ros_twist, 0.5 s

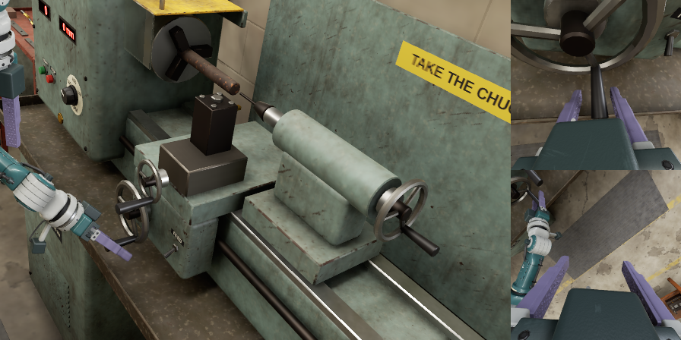R 293 34 1141, 0 0 -100, 0 -100 0, 80. L 394 280 781, 63 30 -72, 67 -68 30, 42. Camera 659 -546 1569, -2 85 -53, 98 13 17

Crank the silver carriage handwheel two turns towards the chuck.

right_twist: {linear: {x: 0.000, y: 0.000, z: 0.000}, angular: {x: 0.00, y: 0.00, z: 0.00}}
right_gripper: {position: 0.080}
left_twist: {linear: {x: 0.003, y: 0.002, z: -0.002}, angular: {x: 0.01, y: -0.01, z: 0.00}}
left_gripper: {position: 0.036}
